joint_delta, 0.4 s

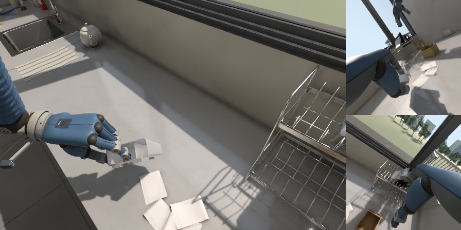R joints 140 16 33 106 89 35 -96, 727 -134 1346, 0 0 -100, 100 0 0, 154, tips 26 -17 196, 37 167 199, 7 168 200, -22 168 194. L joints 91 20 -21 94 -69 90 3, 568 382 969, 38 -39 -84, -56 62 -54, 26, tips 27 -40 198, 28 -110 200, 11 -72 101, -19 -69 91. Torso joints 550. Camera 503 -9 1523, 42 52 -74, 73 -68 -7

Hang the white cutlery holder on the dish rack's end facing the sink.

R500500500500499500501500 L533508527567555437632485t501493499i500507498m500500500r500500500
